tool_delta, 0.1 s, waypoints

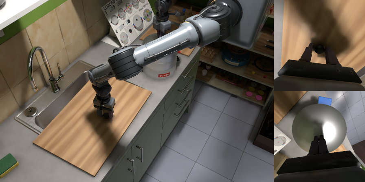R 120 913 1209, 0 100 -1, 55 0 -84, 7. L -168 1099 830, 0 100 0, -96 0 29, 44. Base. Camera 1138, -1 74 67, 100 1 0

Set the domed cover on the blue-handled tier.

R500500501501500500515 L500500499500500499463 B500500500
